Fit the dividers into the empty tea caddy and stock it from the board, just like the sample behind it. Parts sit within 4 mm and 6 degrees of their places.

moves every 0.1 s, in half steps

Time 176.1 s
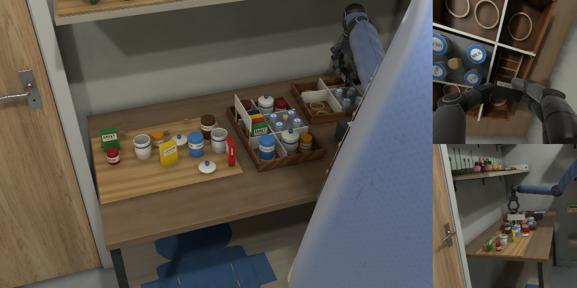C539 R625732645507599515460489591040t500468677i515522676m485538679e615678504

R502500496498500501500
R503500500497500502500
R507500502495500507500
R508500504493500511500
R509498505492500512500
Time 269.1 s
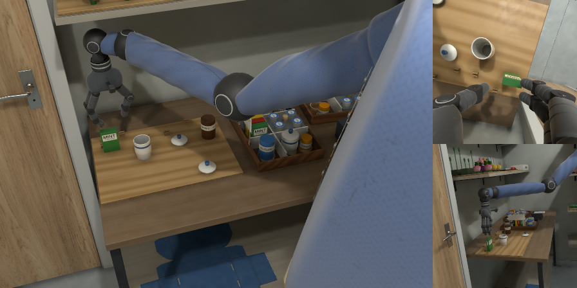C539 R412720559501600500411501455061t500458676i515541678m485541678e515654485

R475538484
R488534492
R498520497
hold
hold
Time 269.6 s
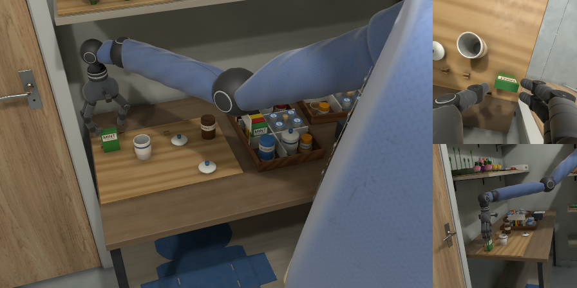C539 R409726558500600500411500455061t500458676i515541678m485541678e514652486

hold
R501496494
hold
R501496494
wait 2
R502500493
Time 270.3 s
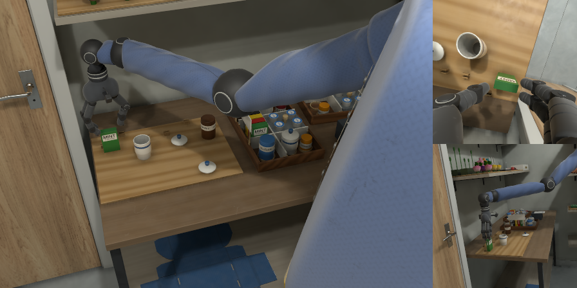C539 R409726558500600500411500455061t500458676i515541678m485541678e515652486

R502508493500498500500
R502520493
R502526496
R502524496
R502516496
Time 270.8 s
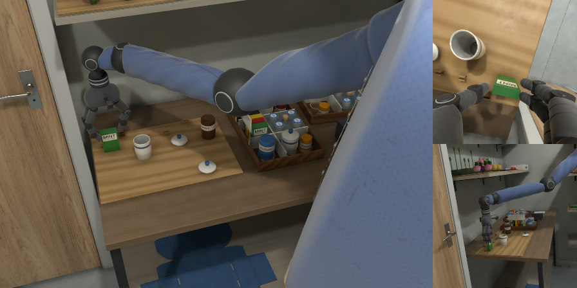C539 R409732557500600500411500454061t500458676i515541678m485541678e515652487

R502508496
hold
hold
Rt500504500i500495500m500496500
Rt500511500i500489500m500489500
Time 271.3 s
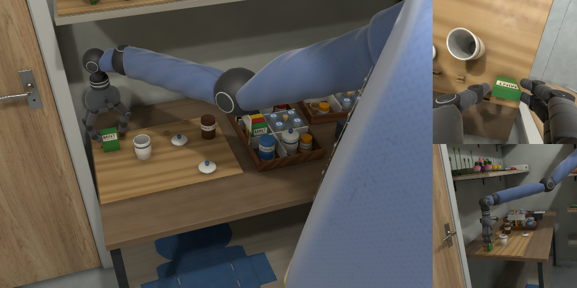C539 R409734557500600500411500454057t500460676i515538678m485539678e515652487

Rt500506499i500495499m500495499
Rt500500501i500497500m500499500
Rt500504499i500497499m500496499
Rt500515497i500489498m500487498
Rt500525492i500482495m500480495
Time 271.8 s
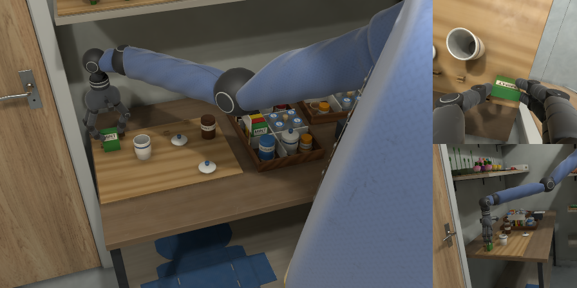C539 R409734557500600500411500454043t500466676i515527677m485537678e515652487

Rt500526492i500482495m500477494
Rt500524492i500487496m500473493
Rt500521493m500470492
Rt500517495i500500501m500474494
Rt500513496i500504502m500477495
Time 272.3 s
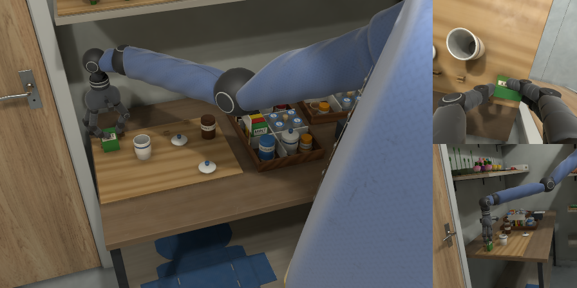C539 R409734557500600500411500454033t500470675i515512673m485540679e515652487

Rt500510498i500506503m500479496
R502494496t500508498i500507502m500482496
R501478494502500503500t500507499m500483497
R501456494506500508500t500507498i500504501
R505440496510500513500m500481496
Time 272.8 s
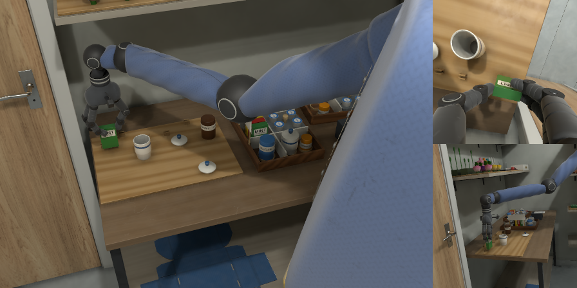C539 R409728557496600503411497454039t500468676i515520676m485539679e517656485

R512432498514500517500
R529436505516500520500t500510497i500499500
R547444511516502520500t500512497m500481496
R569454522519508523500t500513497
R582460529520512525500i500498500
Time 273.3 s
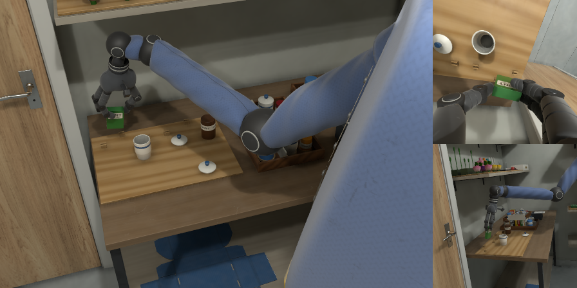C539 R420714561477596518411487456039t500468676i515520676m485538679e531674476

R596470534515518519500i500499500
R598474537507524512500t500511497m500483497
R601484540503526508500t500510497i500501500m500484497
R604490540501528504500t500509498i500502500
R606494541500528503500m500485497
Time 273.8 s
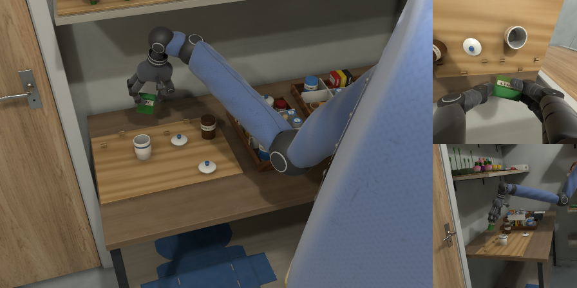C539 R446709572473592529405480476039t500468677i515520676m485538679e549688471

R605494542498528504500t500508498i500502500
R604496540499528506500m500483496
R605496539501528504500t500510497i500500501m500482496
R606494541500528503500t500511497i500499500m500482496
R605494542500528503500t500512497i500498500m500481496
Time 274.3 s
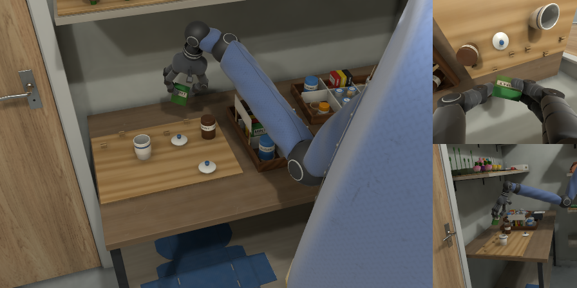C539 R474708584476591534403475500039t500467677i515521676m485538679e561694468

R602496539500528503500m500482496
R604496540502528503500t500511497m500484497
R604494540502526503500
R605494542501526504500t500510498i500501500
R602496539500528503500t500509498m500484497
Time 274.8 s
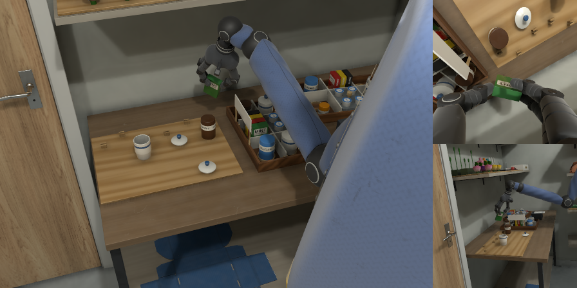C539 R501708595481590539407471523039t500467677i515520676m485538679e573697468

R602496539500528503500i500502500m500485497
R604494540502528503500
R604494540502528503500m500483496
R604494540500526503500
R604494540500526503500t500511497i500499500m500482496
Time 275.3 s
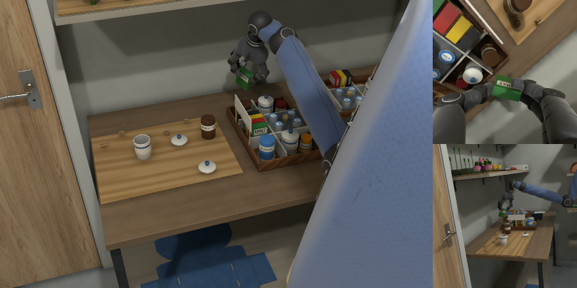C539 R528708607488590542417468545040t500467677i515522676m485538679e584698471

R602496539500526503500
R604494540501528502500i500498500
R604492540502528503500
R604494540502528503500m500483497
R604494540502526503500t500510497i500501500m500484497
